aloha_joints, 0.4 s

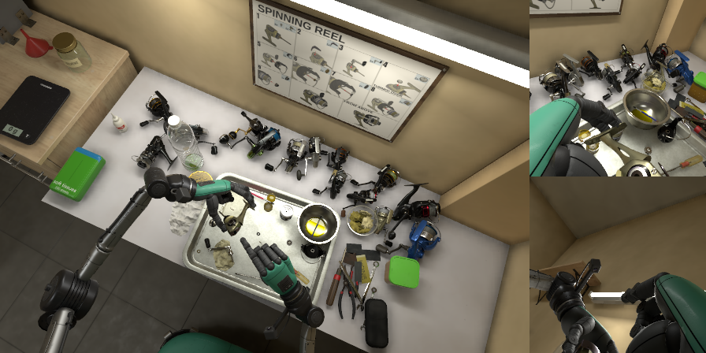R joints 16 11 -14 103 127 -44 -99, 517 4 200, 49 86 -15, 4 15 99, 71, tips 15 -12 123, 15 104 124, 7 43 74, -10 40 66, -22 39 59. L joints 59 30 -32 81 86 -73 17, 590 67 174, -35 -64 -69, -90 44 5, 81, tips 16 0 124, 23 -96 125, 6 -97 125, -10 -43 56, -22 -42 51. Torso joints 199. Base. Camera 399 -78 1039, 34 12 -93, 35 -94 0
[1.027, 0.519, -0.551, 1.418, 1.495, -1.272, 0.295, 0.85, 0.016, 0.000, 0.124, 0.023, -0.096, 0.125, 0.006, -0.097, 0.125, -0.010, -0.043, 0.056, -0.022, -0.042, 0.051, 0.275, 0.193, -0.239, 1.798, 2.224, -0.768, -1.735, 0.74, 0.015, -0.012, 0.123, 0.015, 0.104, 0.124, 0.007, 0.043, 0.074, -0.010, 0.040, 0.066, -0.022, 0.039, 0.059, 0.199, 0.000, 0.000, 0.000]

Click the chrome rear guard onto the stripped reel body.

[1.027, 0.520, -0.551, 1.418, 1.495, -1.273, 0.296, 0.69, 0.018, -0.038, 0.121, 0.022, -0.074, 0.126, 0.005, -0.080, 0.124, -0.010, -0.043, 0.056, -0.021, -0.042, 0.050, 0.287, 0.196, -0.251, 1.795, 2.209, -0.753, -1.723, 0.48, 0.016, 0.006, 0.124, 0.015, 0.091, 0.126, 0.006, 0.043, 0.074, -0.010, 0.040, 0.065, -0.021, 0.039, 0.059, 0.199, 0.000, 0.000, 0.000]
